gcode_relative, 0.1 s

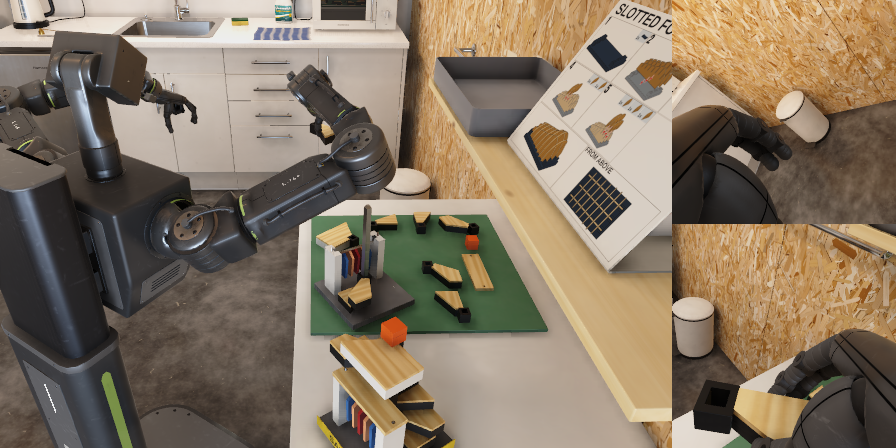R 574 -137 1067, 21 40 -89, 89 -45 1, 26, tips 13 18 104, 20 55 105, 6 59 105, -9 36 47, -18 35 42. L 523 320 1000, 14 -4 -99, -96 25 -14, 60, tips 13 -3 105, 20 -75 105, 5 -76 105, -9 -33 56, -18 -32 50. Base. Camera -452 -805 1561, 72 45 -53, 54 -84 1

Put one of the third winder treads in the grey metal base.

T1 G91 G1 X0.0 Y0.0 Z0.0 A0.0 B0.0 C0.0 S11.4
T2 G91 G1 X0.0 Y0.0 Z0.0 A0.0 B0.0 C0.0 S60.6
M100 (base) -12.9 -4.4 -3.0
